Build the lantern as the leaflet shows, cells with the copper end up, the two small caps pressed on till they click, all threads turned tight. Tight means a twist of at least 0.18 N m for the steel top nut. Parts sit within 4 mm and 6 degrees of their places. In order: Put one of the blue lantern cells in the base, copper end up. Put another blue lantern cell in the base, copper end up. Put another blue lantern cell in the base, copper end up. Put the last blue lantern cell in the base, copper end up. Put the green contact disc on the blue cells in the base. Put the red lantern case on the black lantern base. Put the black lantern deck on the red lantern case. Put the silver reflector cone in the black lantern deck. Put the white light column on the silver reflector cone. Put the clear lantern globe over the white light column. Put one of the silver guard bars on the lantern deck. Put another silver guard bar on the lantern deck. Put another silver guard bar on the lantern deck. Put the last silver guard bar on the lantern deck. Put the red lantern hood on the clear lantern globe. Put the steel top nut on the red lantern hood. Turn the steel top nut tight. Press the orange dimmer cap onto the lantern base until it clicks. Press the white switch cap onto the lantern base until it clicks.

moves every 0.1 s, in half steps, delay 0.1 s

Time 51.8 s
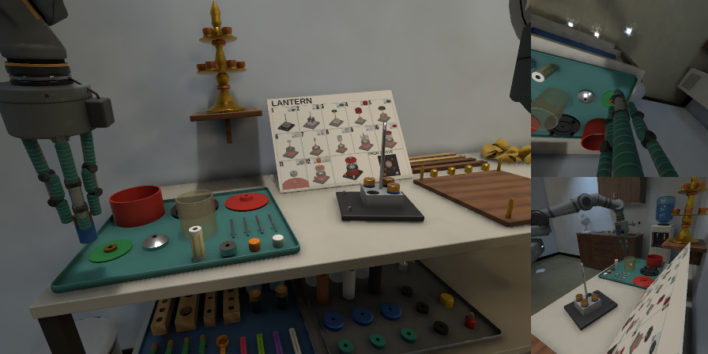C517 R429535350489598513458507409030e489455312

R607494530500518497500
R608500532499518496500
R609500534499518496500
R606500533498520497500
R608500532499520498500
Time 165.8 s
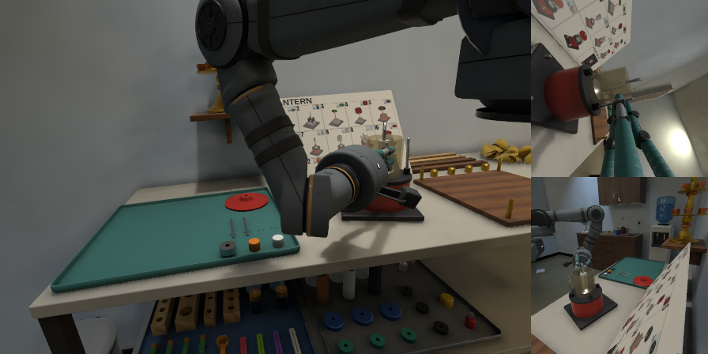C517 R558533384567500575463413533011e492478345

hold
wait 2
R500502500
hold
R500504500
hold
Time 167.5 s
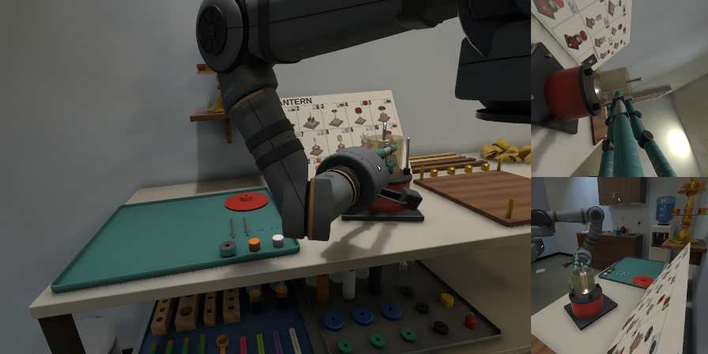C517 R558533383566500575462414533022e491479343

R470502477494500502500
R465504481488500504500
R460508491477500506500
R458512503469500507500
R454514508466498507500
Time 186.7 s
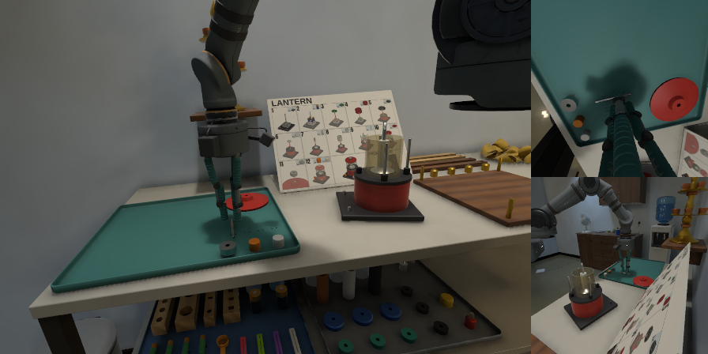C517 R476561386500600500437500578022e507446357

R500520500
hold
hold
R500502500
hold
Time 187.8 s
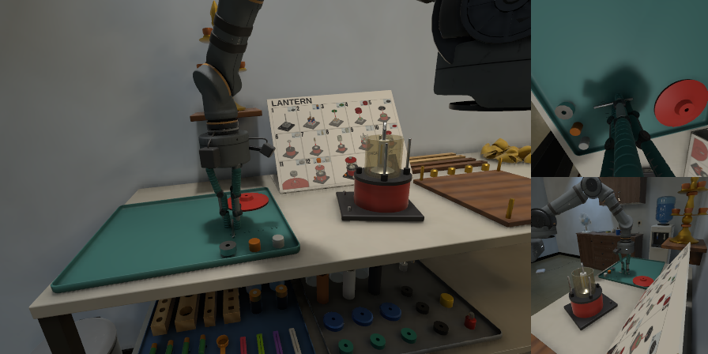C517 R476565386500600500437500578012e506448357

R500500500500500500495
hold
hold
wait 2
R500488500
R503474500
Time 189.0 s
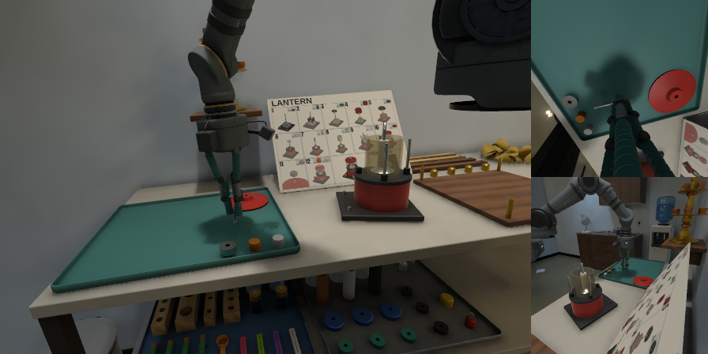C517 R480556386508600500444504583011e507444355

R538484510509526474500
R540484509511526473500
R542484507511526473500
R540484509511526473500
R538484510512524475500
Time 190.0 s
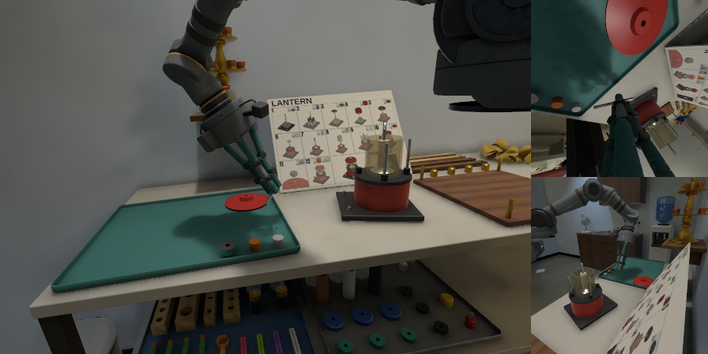C517 R502546391555583506493498600011e501453355

R539484507519520475500
R540482509522520475500
R540482509522520475500
R538482510522518475500
R538482510522516475500
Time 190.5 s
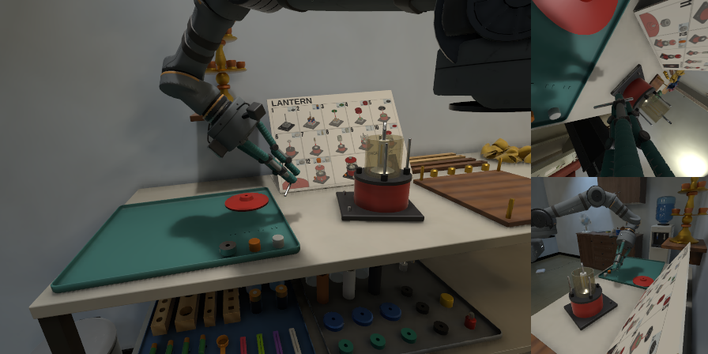C517 R512541393572569508508480598011e498460356

R539482507522516475500
R539482507524516476500
R540480509526514474500
R540480509526514474500
R538482510526512477500
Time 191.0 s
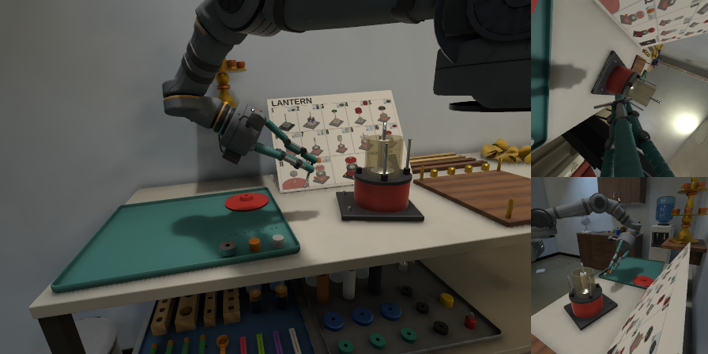C517 R523536396587549510515456589011e497467358

R537482508527512476500
R539480507527510476500
R537480508527508476500
R537480508527506476500
R537482508529506475500
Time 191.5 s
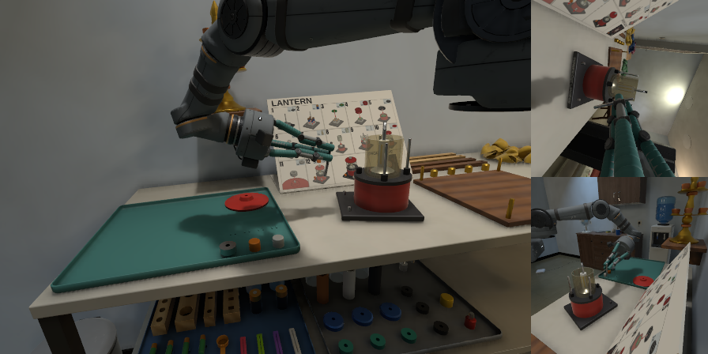C517 R533531398596527511511432573011e497474360

R537480508529506475500
R540482509527504476500
R545486508525502480500
R546494507520502483500
R539502507512500489500
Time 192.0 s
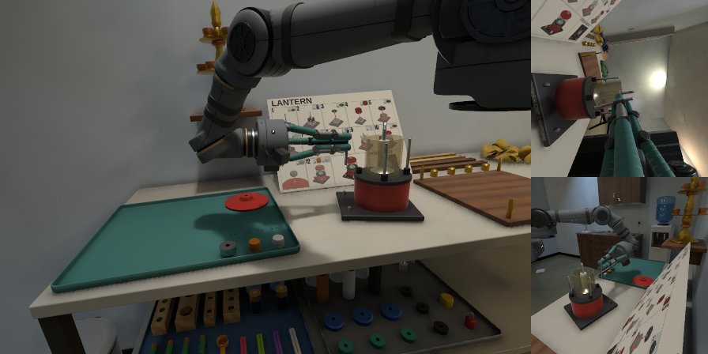C517 R544526400599504511497415553011e500481365

R529506504
R516504501502500499500
hold
hold
R500500500
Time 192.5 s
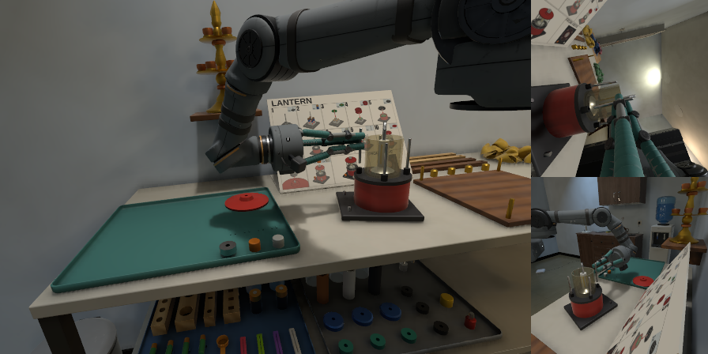C517 R549527401599500511494413550011e502481366

hold
hold
R500506500
R498512501
R498514501
R500514500
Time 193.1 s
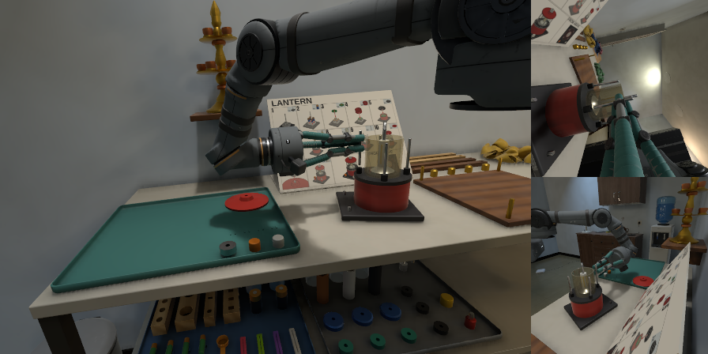C517 R549529401599500511494413550011e502483366

R500512500
R500510500
hold
hold
hold
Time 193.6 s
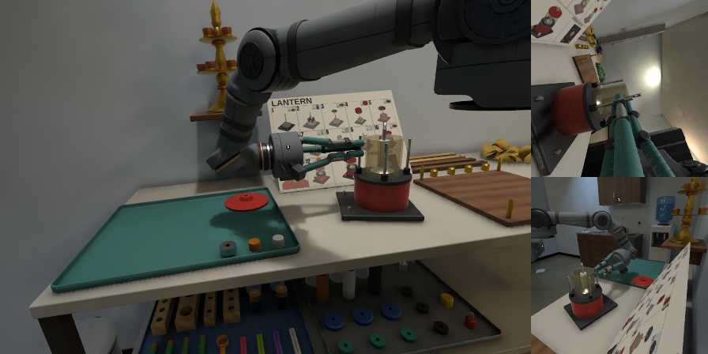C517 R549531401599500511494413550011e502485366

R500502500
R500506500
R500508500
R500506500
R499504498
R498502497501498502500
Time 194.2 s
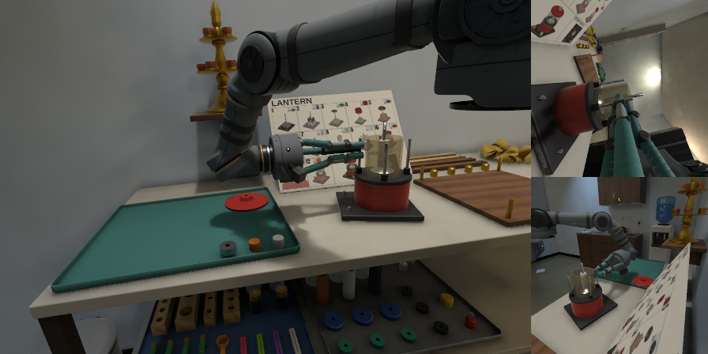C517 R549533401599500511494413550011e502486366

R498500494500494500500
R499500491500492500500
R498500490498490501500
R497500485498486501500
R499498481500484500500
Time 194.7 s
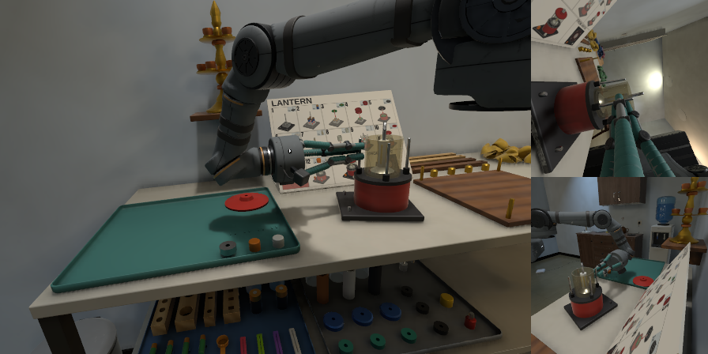C517 R549533399598500519491414549011e499482363

R500498478500482500500
R502500479500482500500
R504500478498482501500
R505500479498482501500
R507500478500482500500
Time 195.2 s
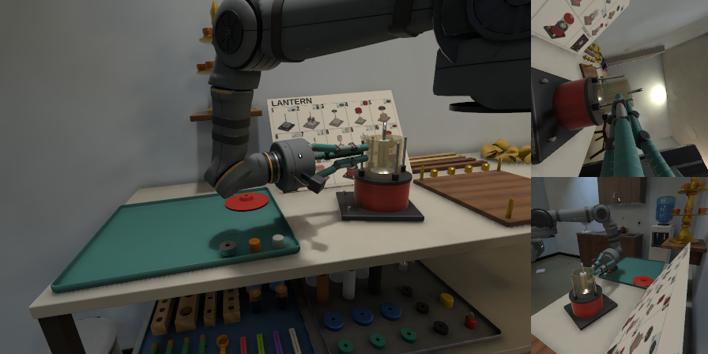C517 R549533394593500537482414547011e493475355

R506500481500484500500
R507500485500486500500
R506500488500490500500
R504500492500494500500
R503498493500496500500
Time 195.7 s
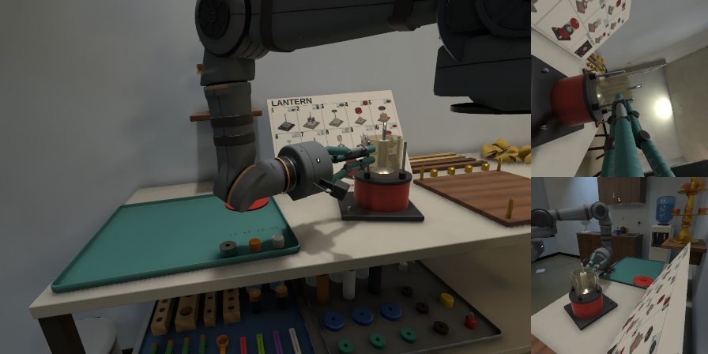C517 R551533390587500549475413543011e490473350

hold
R502500499
hold
hold
R500500500500498500500
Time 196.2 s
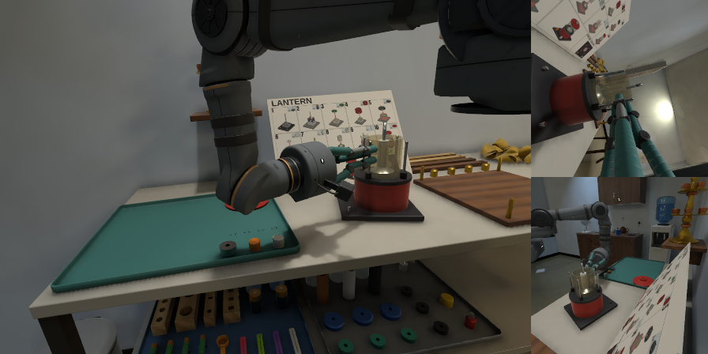C517 R551533389586500550475413543011e490473350

hold
hold
hold
R500502500
hold
R498504501
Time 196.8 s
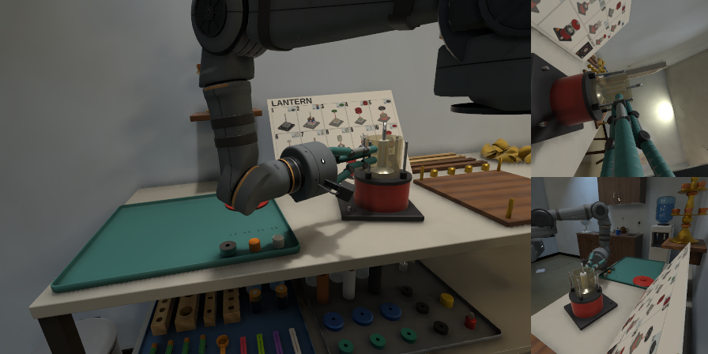C517 R551533389586500551475413543011e490473350

hold
R500500500500500500511
hold
hold
hold
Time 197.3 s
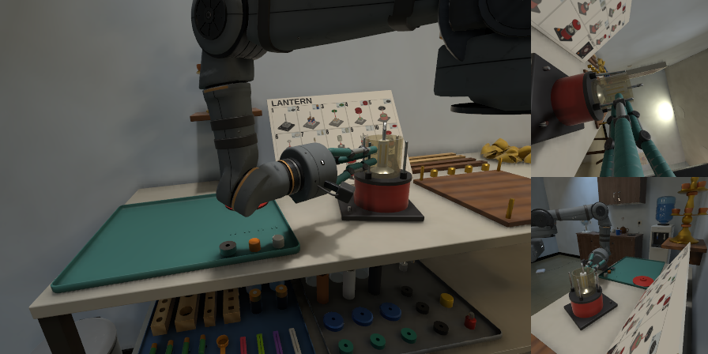C517 R551533389586500551475413543020e490474350

hold
hold
hold
hold
hold
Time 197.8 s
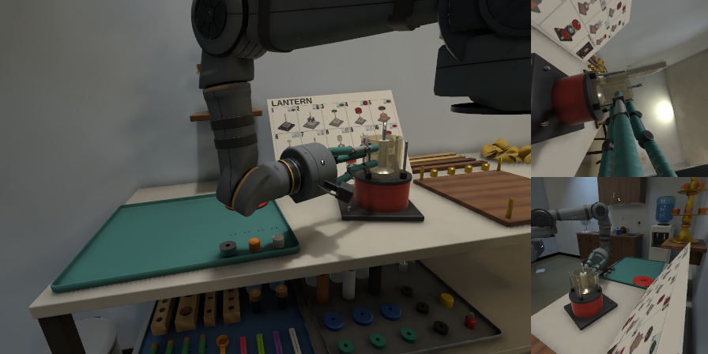C517 R551533389586500551475413543023e490474350

hold
hold
R488500494
R476500487498500501540
R464504486495500503540
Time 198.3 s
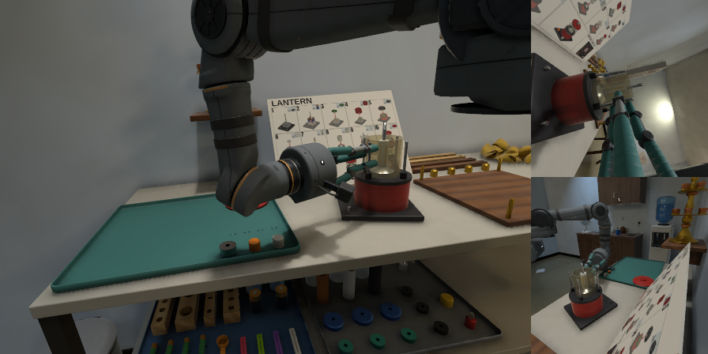C517 R549533388586500551475413543023e489473348

R458508493489500505540
R457512505481500511540
R458516520473498517540
R457518525469498519540
R457520525468496520540
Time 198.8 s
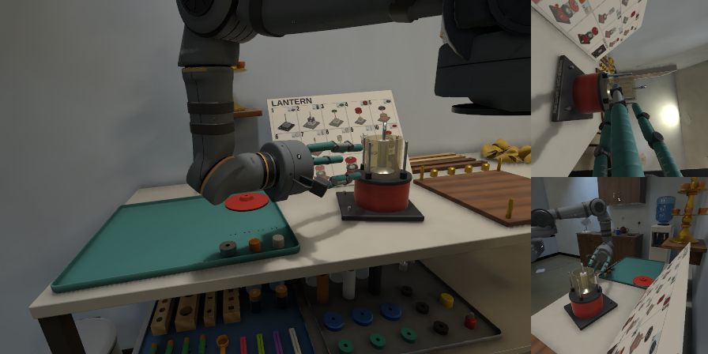C517 R538536389585517550482420557061e489465344

R455520526468494520540
R455518526468494520540
R455518526468492520540
R455520526469492522536
R454518525469490522500
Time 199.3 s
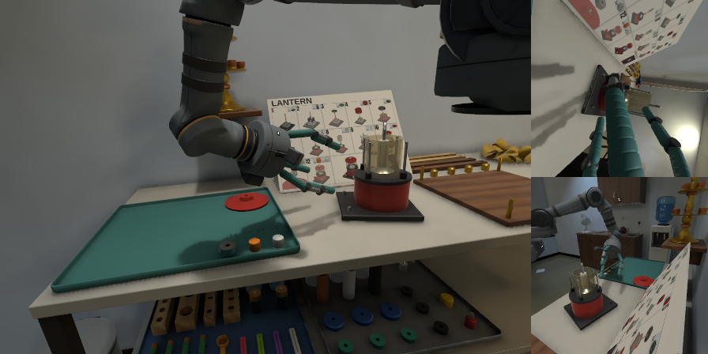C517 R525542397575549544492440580110e494455347

R452518526470488523500
R452518526472488522500
R454518525472488522500
R454520525473488524500
R452518526473486524500
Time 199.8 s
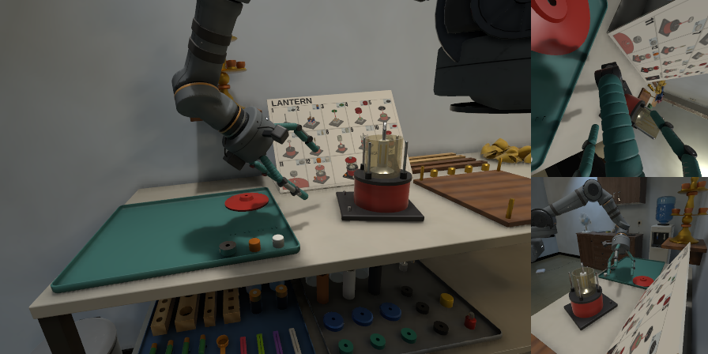C517 R513546403560572535493461592128e501450352

R452516526473484524500
R451518524474484526500
R451518524475484527500
R451518524475484527500
R454518525477484526500
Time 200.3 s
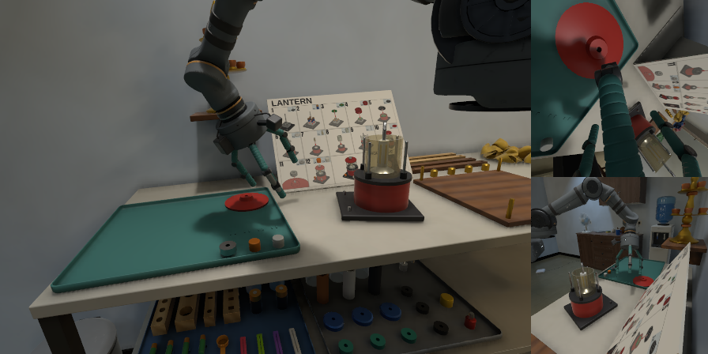C517 R499552410535591521484484597128e507450360

R454518525478482528500
R451518524478482528500
R451516524479482529500
R454516522481484528500
R459514519484486526500
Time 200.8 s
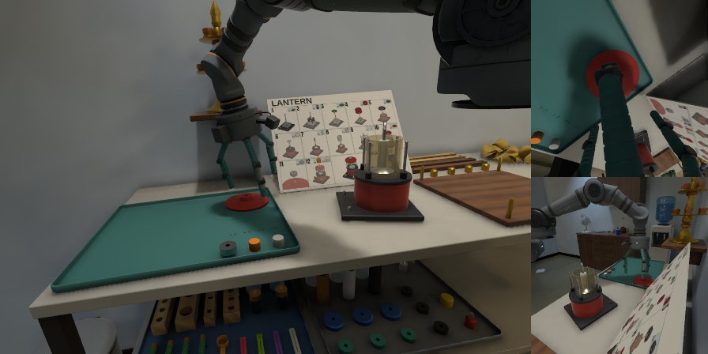C517 R486556417510599506470497595128e513458371

R469510512489488520500
R483508507494492512500
R491504501
R497502500497500502500
hold
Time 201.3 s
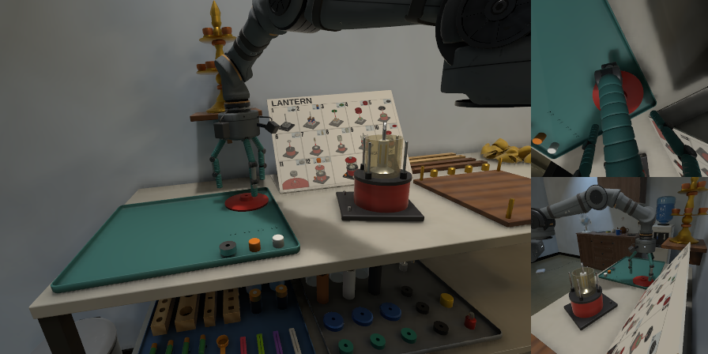C517 R481557419500600500464500593128e515462375

hold
R500512500
R500522500
R500528500
R500528500
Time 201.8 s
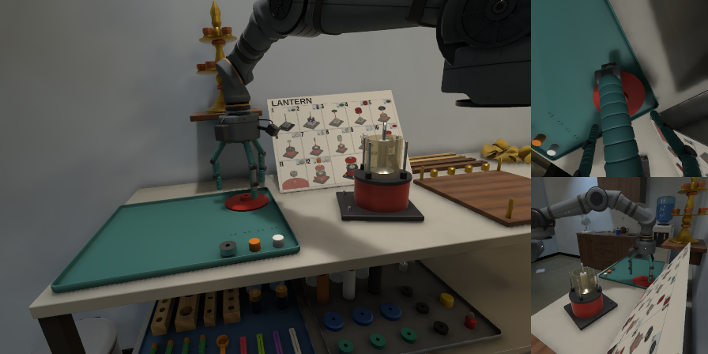C517 R481560419500600500464500593128e515465376

R500524500
R500520500
R500518500
R501516502
R500510500
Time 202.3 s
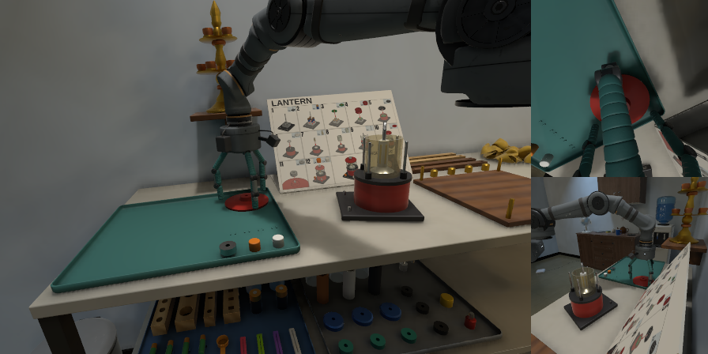C517 R481566419500600500464500593128e515468377

hold
hold
R500500500502500499483
hold
hold
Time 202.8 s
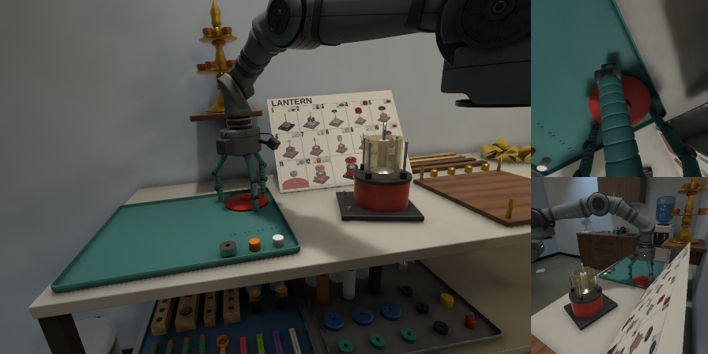C517 R481567419500600500465500593124e514468376

hold
hold
hold
hold
hold
R500488500
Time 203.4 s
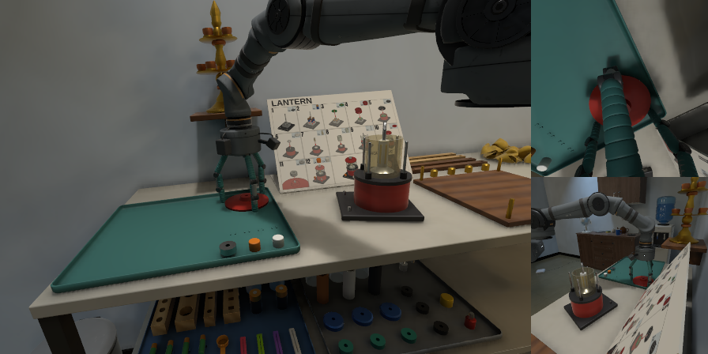C517 R481567419500600500464500593118e514468376

R504476499
R517456496
R533440492
R554434487
R575438482
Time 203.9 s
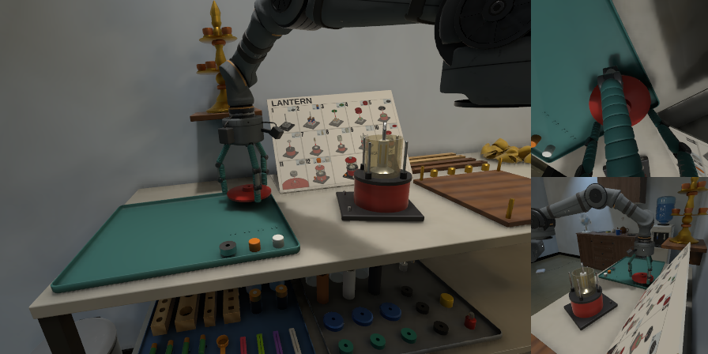C517 R486557418500600501464499593118e519454374

R584442480497500500500e550420477
R586444479
R583444479
R584444480498498497500
R584444480
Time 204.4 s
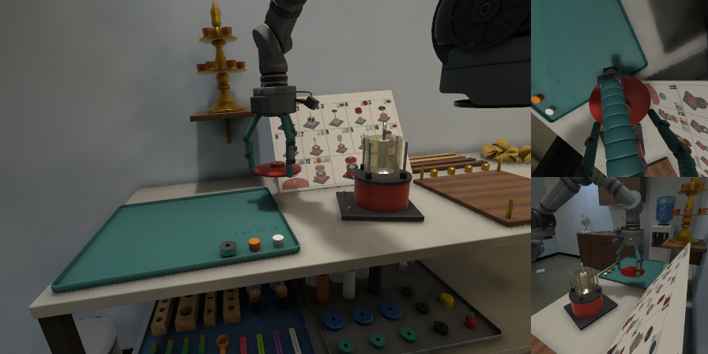C517 R508541413499600501464499593118e534434367

R584442480
R584442480499498498500
R584444480
R584444480
R582444482
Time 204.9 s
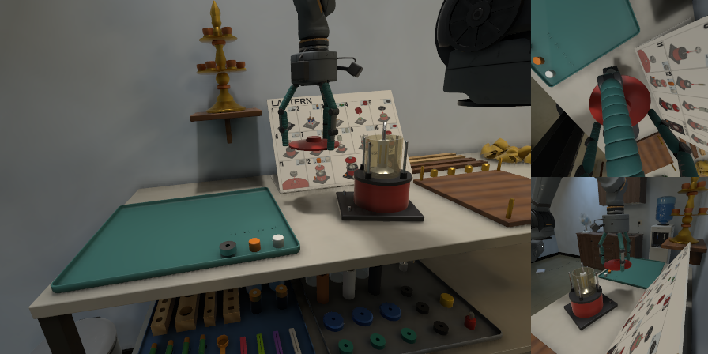C517 R530525408499600501462498593118e549421357

R576448483
R566456486
R546470490
R528482495
R513492498
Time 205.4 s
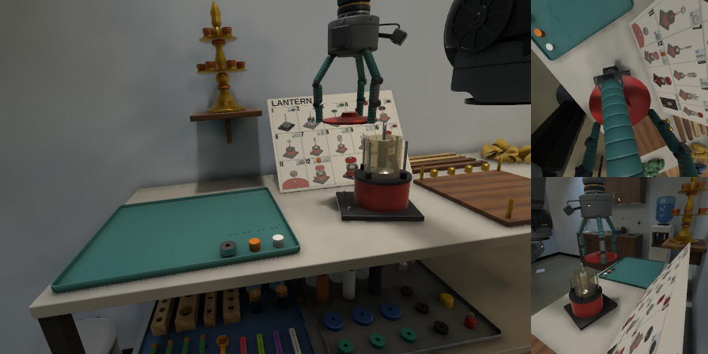C517 R547514404499600501462499593118e559416350

R504496499499498498500
hold
R500500500500500500500
R501500502
R512500496
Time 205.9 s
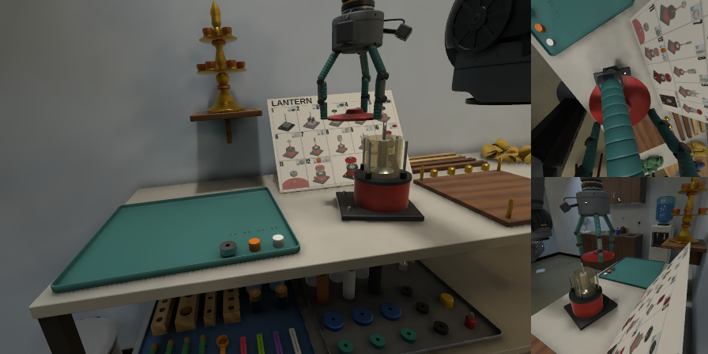C517 R548513404500600500462500592118e559416350

R526500492
R546502482
R558504479
R557504480
R545504484
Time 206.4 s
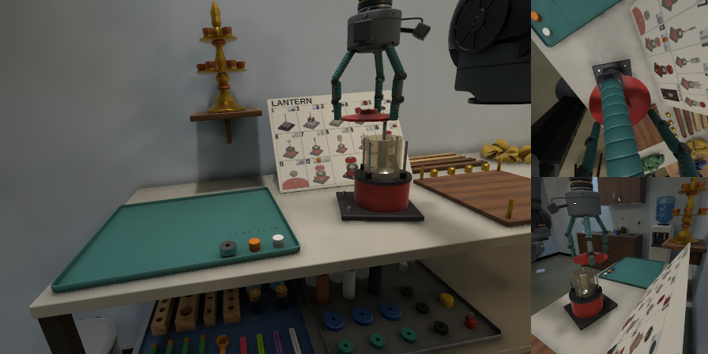C517 R558514400500600501462499592118e565414346

R525510490
R508514497
R500514500
R498510501
R500506500
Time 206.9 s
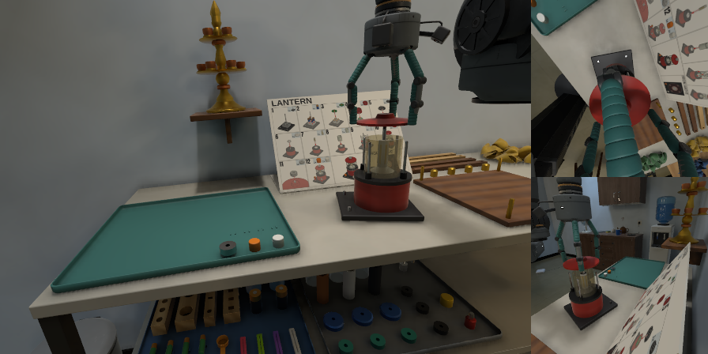C517 R563517399500600500462500592118e566414347

hold
hold
hold
R500510500
R500520500
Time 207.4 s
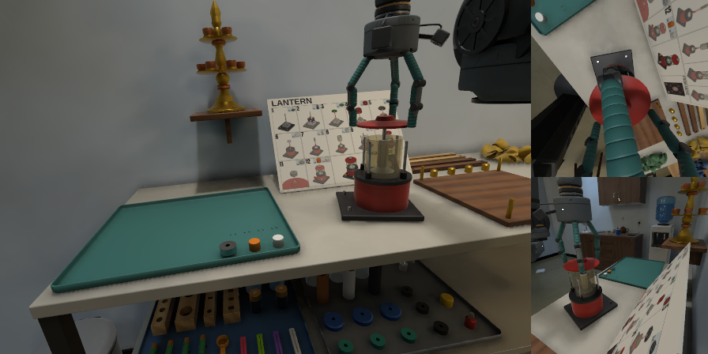C517 R563519399500600500462500592118e566414347

R500526500
R500526500
R498530501
R498516501
R500504500
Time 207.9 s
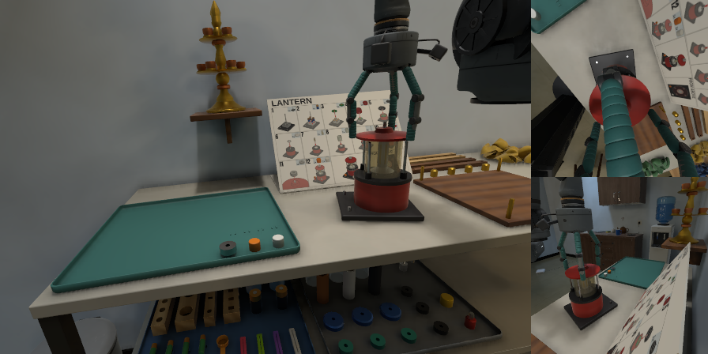C517 R563524399500600500462500592118e565415351

R500502500
hold
hold
R500502500501500502510
hold
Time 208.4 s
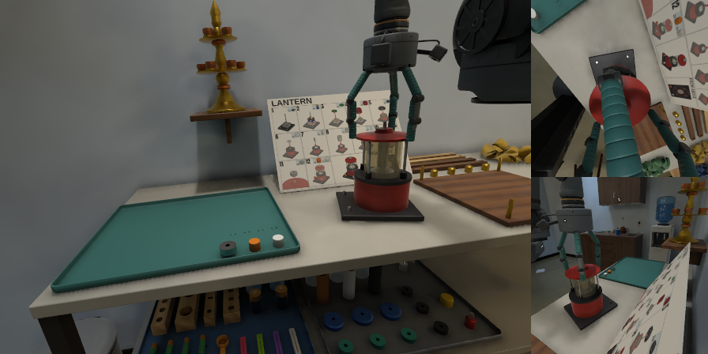C517 R563524399500600500462500592118e565415351

hold
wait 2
R500500500
hold
hold
R500488500
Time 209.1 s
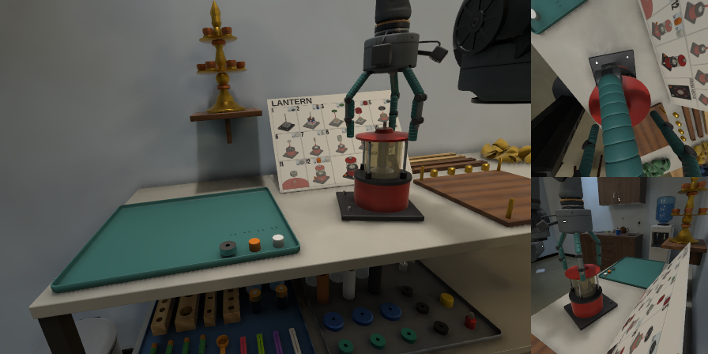C517 R563525399499600500462500592128e566415351

R500470500
R500446500
R499430498500500500460
R492434496500498500460
R480452492499496498460
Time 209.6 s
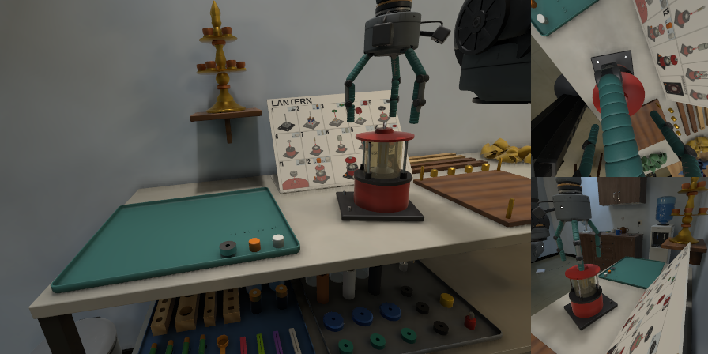C517 R563512399499600501462499592127e566413343

R459486483499494498460
R440516474498492501460
R425536467498490501460
R416546464500488500460
R412550461500486500460
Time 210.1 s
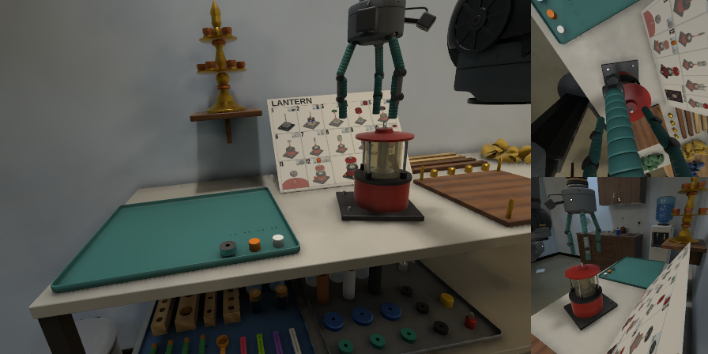C517 R548513392500600500455500589087e559413340

R411550460500486500460
R412548461500488500468
R412548461501488502500
R411550460501488502500
R414550460501486502500
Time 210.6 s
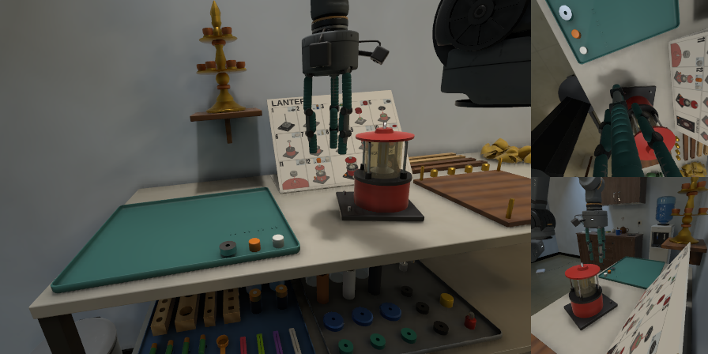C517 R524527382500600500445500583042e544416341

R412548461501486502500
R412548461498488501500
R412548461498488501500
R410550463501488502500
R410550463502486503500
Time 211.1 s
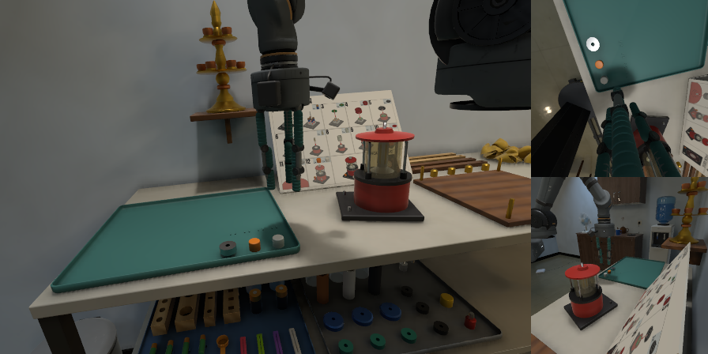C517 R501541371501600499435501576041e524423342

R412548461501486502500
R419544464501488502500
R428540470500490503500
R448528478500492503500
R468516488
